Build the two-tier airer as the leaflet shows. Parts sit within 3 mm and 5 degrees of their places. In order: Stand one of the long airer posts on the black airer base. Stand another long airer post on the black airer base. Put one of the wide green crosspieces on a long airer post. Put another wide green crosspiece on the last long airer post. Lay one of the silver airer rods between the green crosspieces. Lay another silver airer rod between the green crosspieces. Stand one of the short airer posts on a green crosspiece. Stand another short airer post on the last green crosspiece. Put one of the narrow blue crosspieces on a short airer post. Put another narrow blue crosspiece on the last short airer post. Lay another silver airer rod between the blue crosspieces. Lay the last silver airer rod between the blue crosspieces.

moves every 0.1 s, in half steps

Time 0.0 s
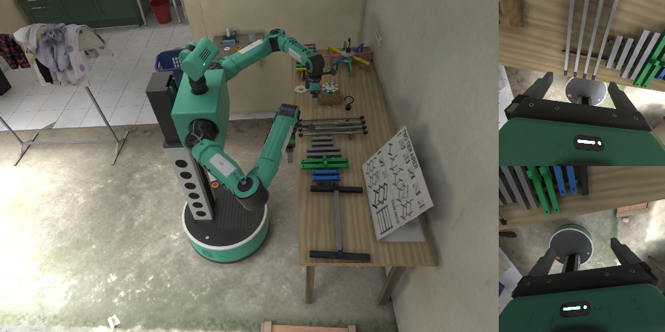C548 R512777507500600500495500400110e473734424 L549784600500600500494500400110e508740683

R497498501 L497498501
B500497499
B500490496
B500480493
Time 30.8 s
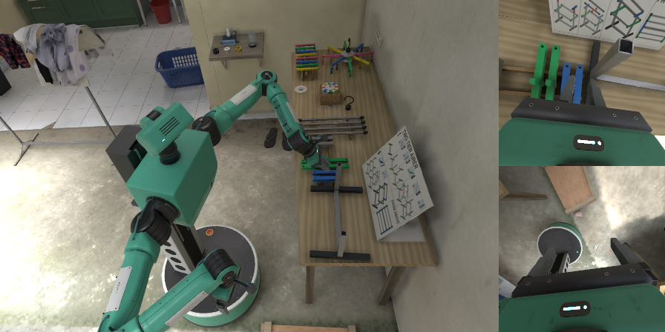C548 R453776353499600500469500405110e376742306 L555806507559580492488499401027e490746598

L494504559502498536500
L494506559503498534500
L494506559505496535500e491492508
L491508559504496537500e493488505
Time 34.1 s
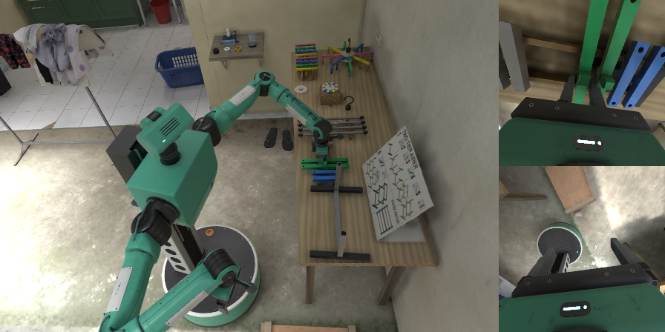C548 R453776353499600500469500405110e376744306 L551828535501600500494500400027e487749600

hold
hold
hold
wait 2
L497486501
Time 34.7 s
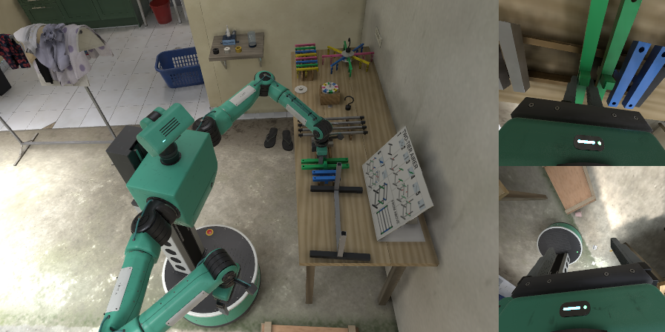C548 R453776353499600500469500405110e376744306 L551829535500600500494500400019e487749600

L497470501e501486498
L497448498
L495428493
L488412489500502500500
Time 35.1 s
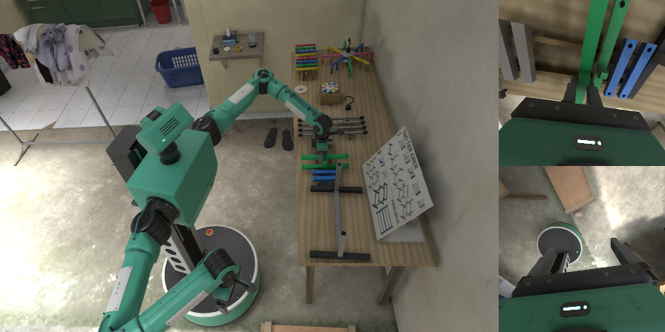C548 R453776353499600500469500405110e376743306 L550818534501600500494500400019e486746601

L487400483
L484396477
L484396472e509468489
L484402460500502500500e515462481
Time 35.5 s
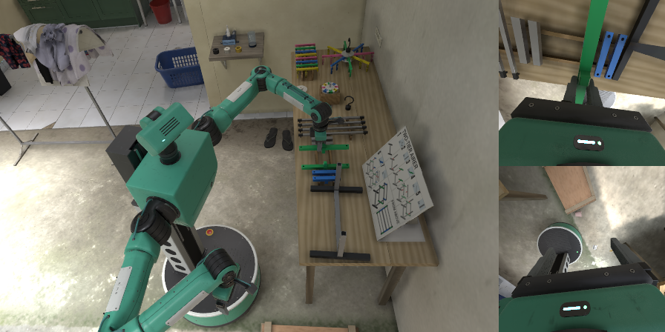C548 R453776353499600500469500405110e376743306 L548799531501600500493500400019e486741601

L487410446
L490424429502502501500
L493436417500502500500
L497454406500502500500
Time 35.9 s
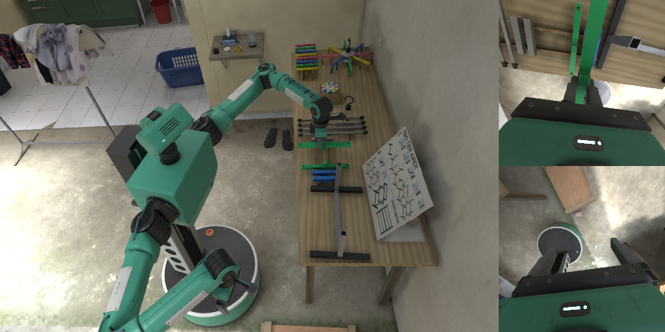C548 R453776353499600500469500405110e376743306 L545780515501600500491500400019e493734592

L500470401500502500500e553466429
L503486395e553472424
L503494395498502499500e551478421
L503498395e546478416
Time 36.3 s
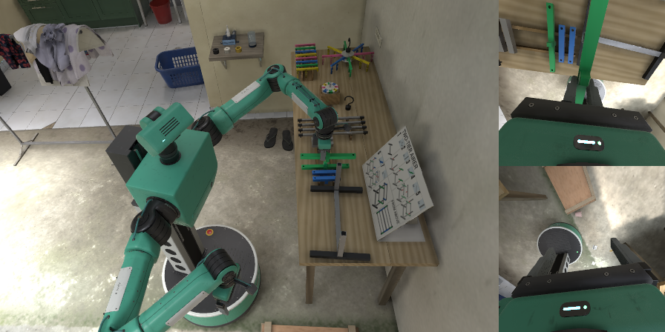C548 R453776353499600500469500405110e376743306 L546776493500600500490500401019e504727576

L503498395
L506498395498502499500
L506498395
L505498396
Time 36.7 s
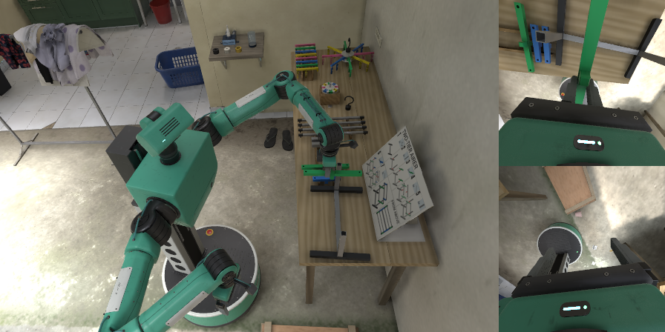C548 R453776353499600500469500405110e376743306 L547776469500600500489500401019e513724557

L504498398500502500500e526488399
L505498396
L505496396
L505498396499502497500
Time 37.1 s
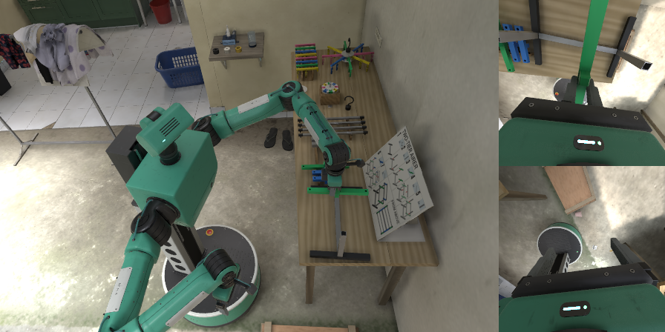C548 R453777353499600500469500405110e376743306 L548776446500600500488500401019e517723535

L505498399e506500395
L503500407e499500402
L502498420
L502498445498502499500
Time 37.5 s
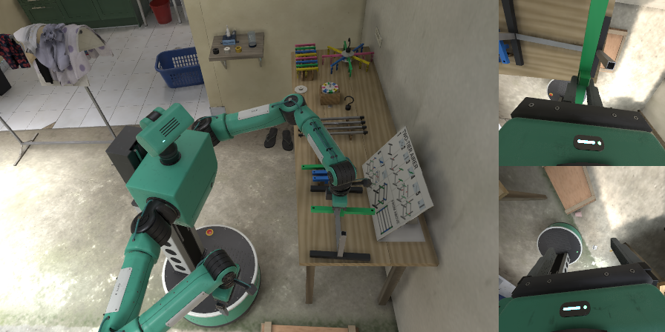C548 R453777353499600500469500405110e376743306 L549776425501600501487501401019e517723514

L502496469
L500496488
L498498499
hold
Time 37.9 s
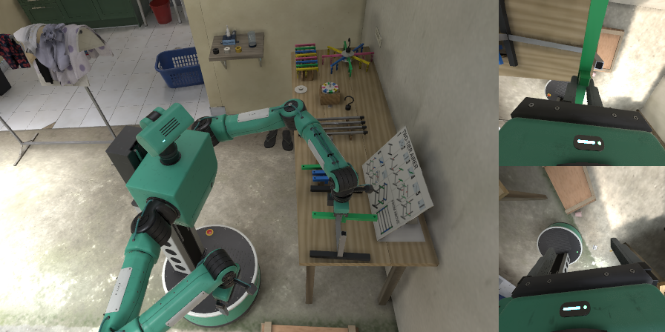C548 R453776353499600500469500405110e376743306 L549776420501600500486500401019e517724509

hold
hold
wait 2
L499498506
hold
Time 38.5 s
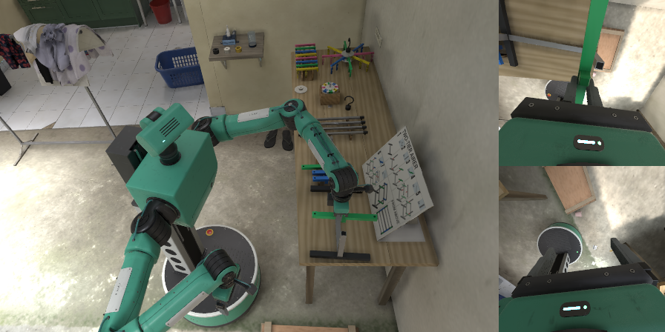C548 R453777353499600500469500405110e376743306 L549776421501600500486500401019e517724509

hold
hold
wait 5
L497500489
L496504475
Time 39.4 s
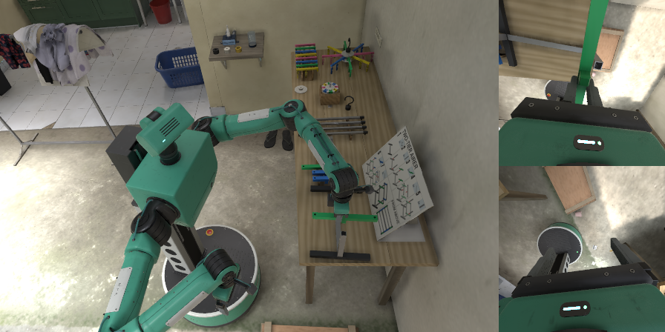C548 R453776353499600500469500405110e376743306 L549777419501600500487500401019e517724508

L494512459
L492516454
L495514469
L497510489
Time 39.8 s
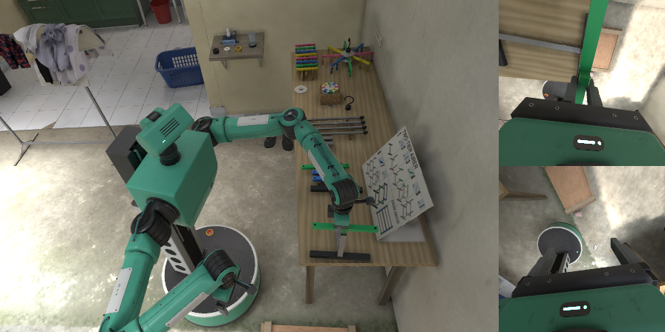C548 R453777353499600500469500405110e376743306 L548780411501600500486500401019e516727499

L499510502e500504493
L498512503e500502493
L498510503
L497508501
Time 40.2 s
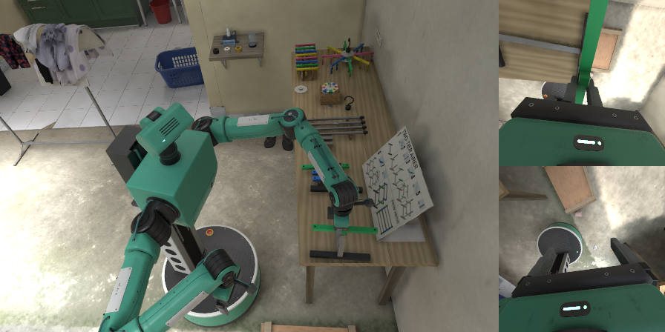C548 R453777353499600500469500405110e376743306 L548783411501600500486500401019e516727499

L499504502
hold
hold
hold
L498506503
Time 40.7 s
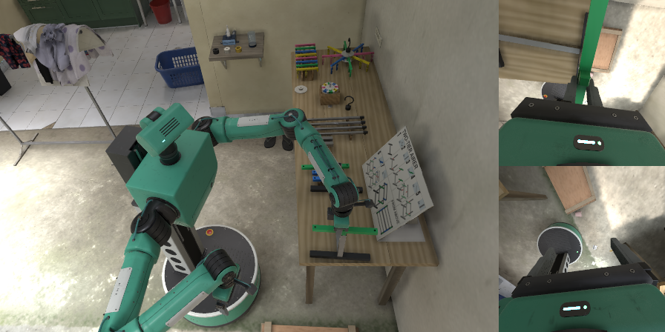C548 R453777353499600500469500405110e376743306 L548783411501600500486500401019e516727499

L498516503
L498520503
L498516503
L498510503
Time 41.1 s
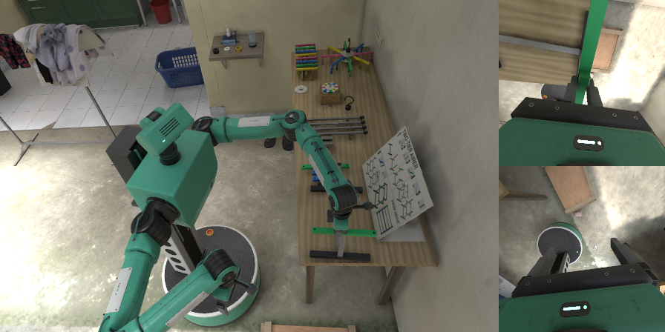C548 R453777353499600500469500405110e376743306 L548788411501600500486500401019e517730500

L498504503500500500519
hold
hold
hold
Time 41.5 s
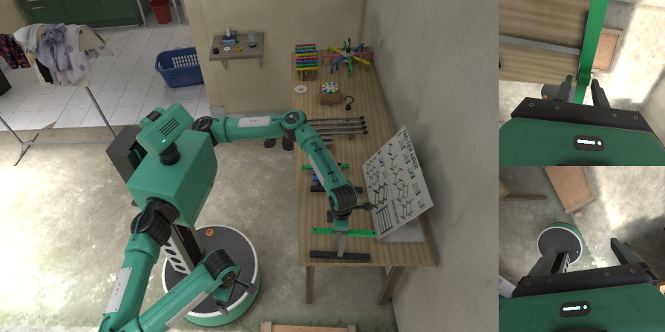C548 R453777353499600500469500405110e376743306 L548788411501600500486500401038e517730500

hold
hold
L496486502
L494474503
L491462504
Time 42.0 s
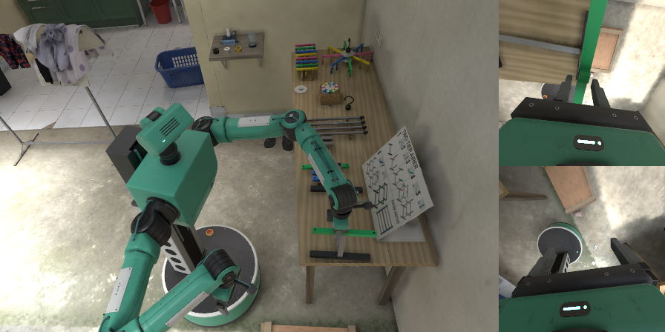C548 R453777353499600500469500405110e376743306 L548786411501600500486500401038e516729500

L489458507
L491466523
L494484543500498500489e504486537
L498500571e510492563
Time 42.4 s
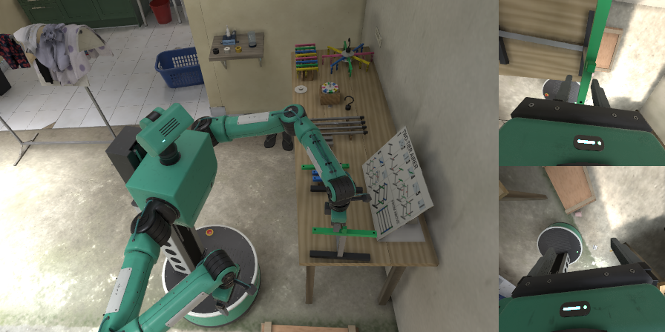C548 R453777353499600500469500405110e376743306 L546779415501600500487500401030e517725505

L501510591e511500585
L503518603500498500500e510508594
L502522605e506512598
L502522605499498502500e500510595
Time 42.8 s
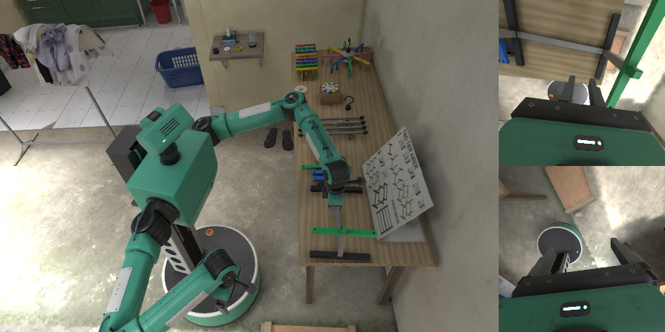C548 R453776353499600500469500405110e376743306 L547783436501600500488500401027e519726526

L502522605
L502522605502498501500
L503522606
L503522606500498500500e481514588
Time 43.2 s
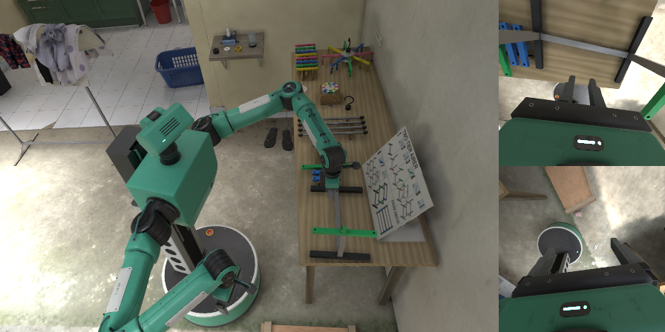C548 R453776353499600500469500405110e376743306 L548788458501600500489500401027e517729547

L502522605e476510585
L502524605500498500500
L502526605
L502528605502498501500
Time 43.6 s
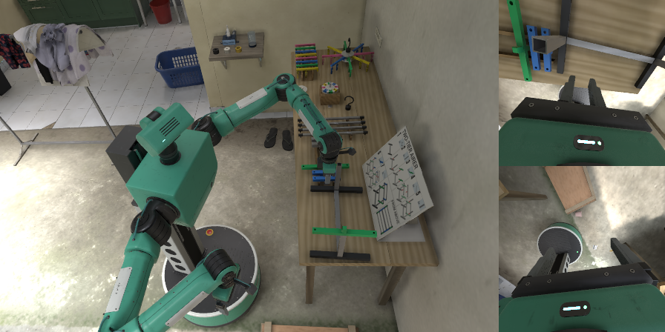C548 R453776353499600500469500405110e376743306 L549794481501600499491499400027e510732567

L503530603
L502534600500498500500e460518569
L500538599500498500500
L498540598500498500500
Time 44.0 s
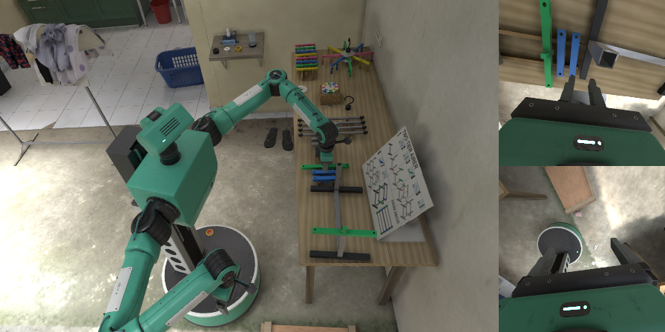C548 R453776353499600500469500405110e376743306 L550802503501600499492500400027e501737583

L499544597
L501542586502498501500
L499540573
L499528553
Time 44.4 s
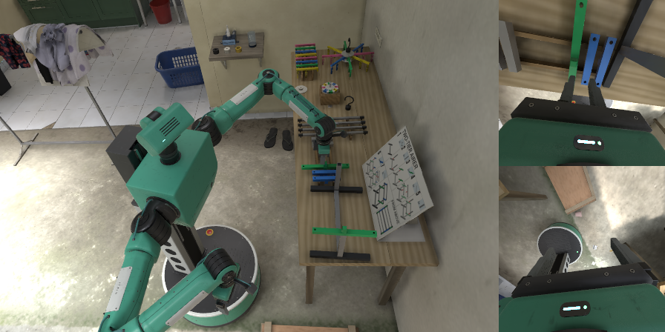C548 R453776353499600500469500405110e376743306 L550811522500600500493500400027e493743595

L498516531
L497506512
L498500503
hold
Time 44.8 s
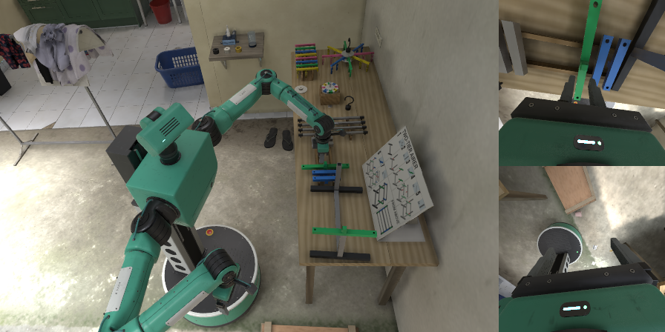C548 R453776353499600500469500405110e376743306 L550814526500600500493500400027e490745597

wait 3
L498498499
L499498497
hold
hold
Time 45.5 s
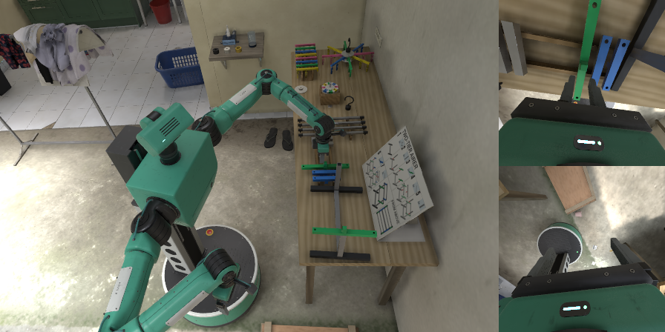C548 R453776353499600500469500405110e376743306 L550813526500600500493500400027e491745597

L497498501
Le501490498
L497508501
L498522499
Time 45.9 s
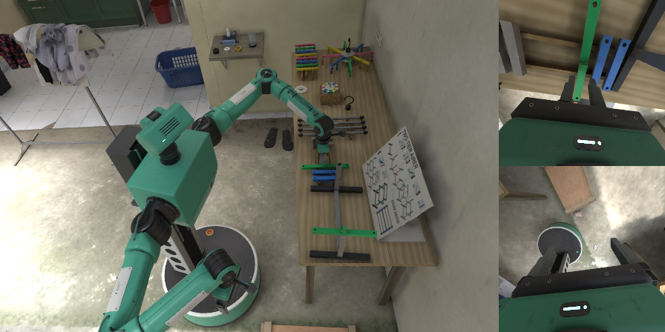C548 R453776353499600500469500405110e376743306 L550815526500600500493500400027e491744596

L497538501
L497546501
L497544501
L497536501
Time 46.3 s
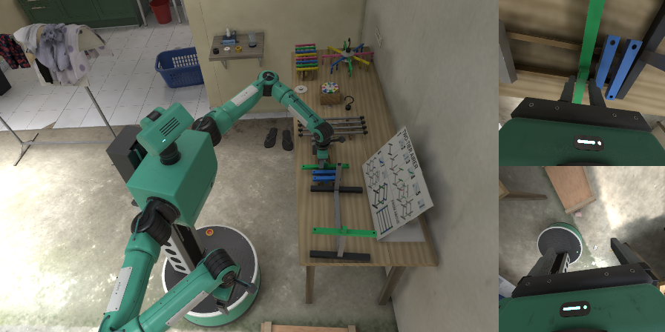C548 R453776353499600500469500405110e376743306 L550823525500600500493500400027e492746596

L499524502
L500516500
L500510500
L497506501
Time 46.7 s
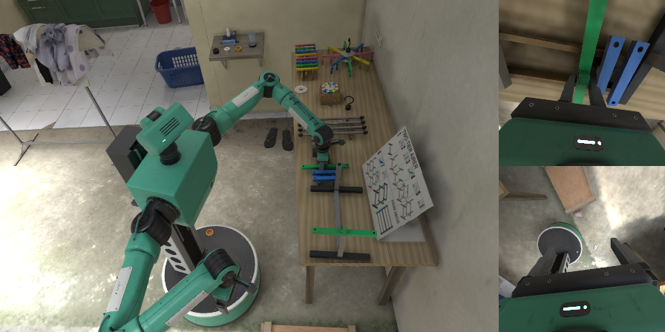C548 R453776353499600500469500405110e376743306 L550828525500600500493500400027e493748595

hold
hold
L499498502498498499473
hold
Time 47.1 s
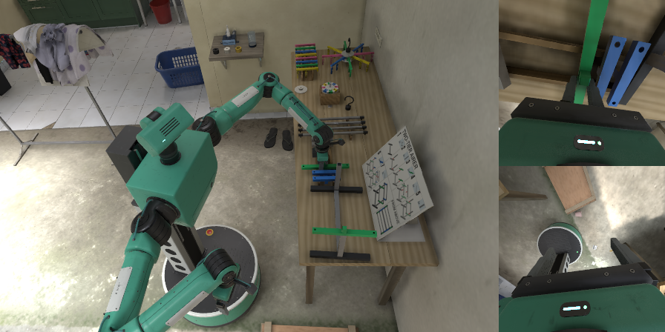C548 R453776353499600500469500405110e376743306 L550828526500600500494500400022e492748595

L498498499500500500500
hold
hold
hold
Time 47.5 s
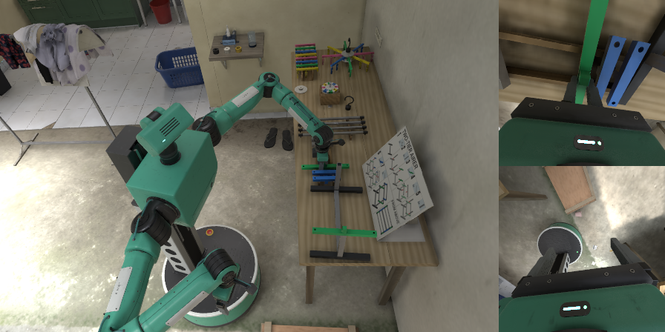C548 R453776353499600500469500405110e376743306 L550828525500600500494500400019e492748595

L497486501
L497472501
L500452496
L504436489500502500500e503476495
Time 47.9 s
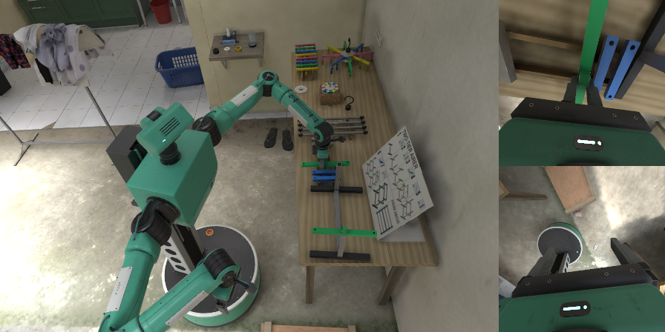C548 R453776353499600500469500405110e376743306 L550821525500600500494500400019e492747596

L511420477
L516408465500504500500
L520404458500504500500
L521402456500504500500
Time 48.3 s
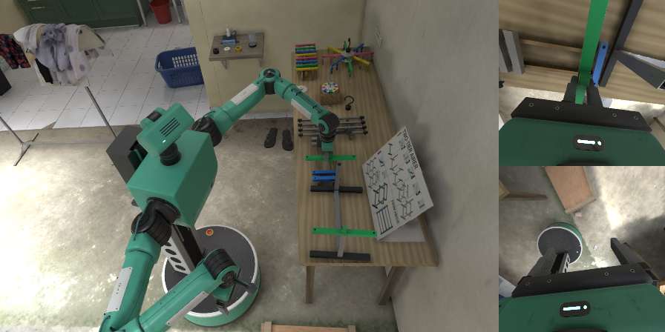C548 R453776353499600500469500405110e376744306 L554802517500600500491500400019e495741591

L521402456500504500500e528458460
L519406455500504500500
L517412459501504498500
L516424465501504498500
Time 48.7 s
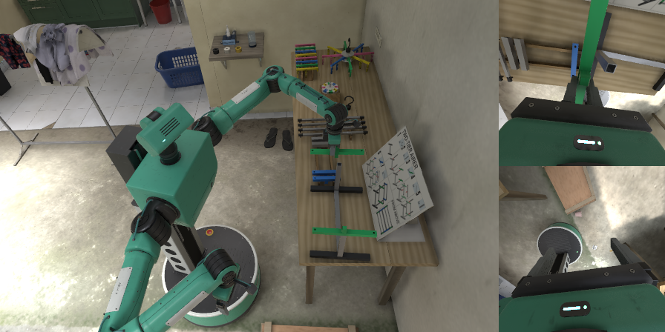C548 R453777353499600500469500405110e376743306 L559782508500600500488500401019e501732583

L512444475
L506466485
L501484494
hold
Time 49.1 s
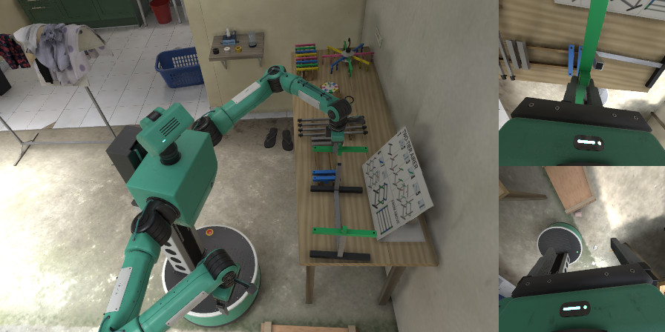C548 R453776353499600500469500405110e376743306 L560776505501600500487500401019e503729579

hold
hold
hold
hold
L498500503
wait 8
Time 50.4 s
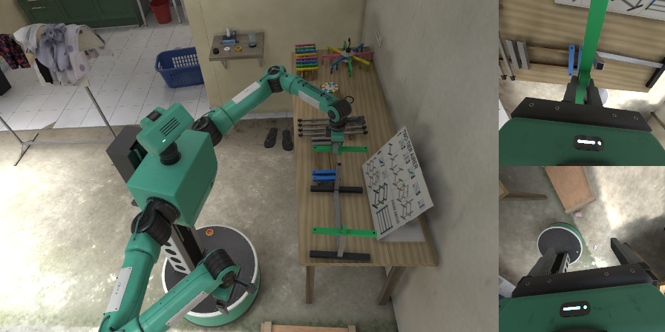C548 R453776353499600500469500405110e376743306 L560776505501600500488500401019e503729579

L496500486
L494504471e512492479
L492510458
L493514452
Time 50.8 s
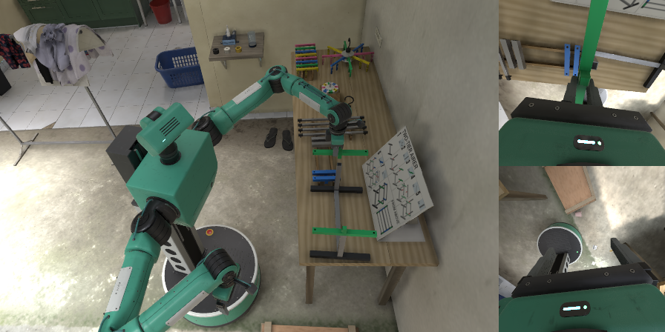C548 R453776353499600500469500405110e376743306 L559778499501600500488500401019e505728575

L496516467
L496512486
L497510501
L498510503
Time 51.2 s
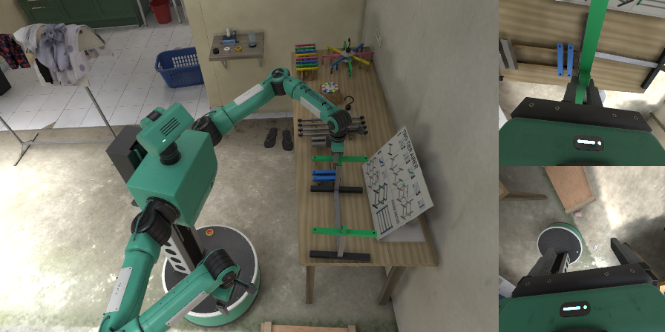C548 R453776353499600500469500405110e376743306 L559781495501600500488500401019e506729573

L497510501
L497510501
hold
hold
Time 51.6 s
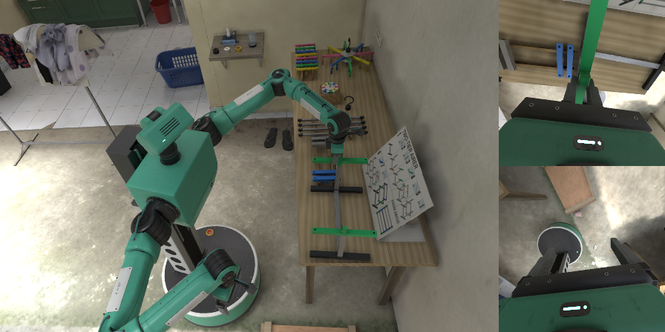C548 R453776353499600500469500405110e376743306 L559783495500600500488500401019e507730573

hold
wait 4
L499506502
L497514501
L497518501
